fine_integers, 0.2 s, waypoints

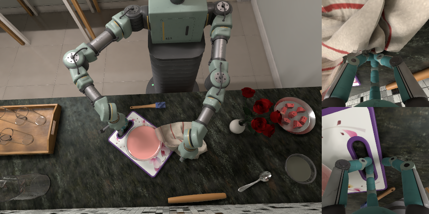R 531 -320 927, 1 1 -100, -99 -16 -1, 20, tips 0 -17 143, 16 16 145, -9 -11 142. L 703 24 925, 22 -7 -97, 17 98 -3, 0, tips 0 3 146, 4 -6 146, -6 -5 147. Base. Camera 793 -67 1899, -36 -3 -93, 2 100 -4
53098,-31972,92655,-23819,20240,70,1965,0,-1714,14311,1571,1608,14515,-871,-1078,14159,70286,2393,92485,2491,29045,-755,0,0,267,14596,413,-645,14609,-576,-529,14668,0,0,0

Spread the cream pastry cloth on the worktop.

52880,-33043,92017,-23776,20555,118,486,0,-25,13441,-844,-517,12734,1870,-1104,12359,70555,2919,91042,2439,29070,-569,3657,0,-2171,12824,-2479,1451,11913,2461,1461,11893,9,-2,-2
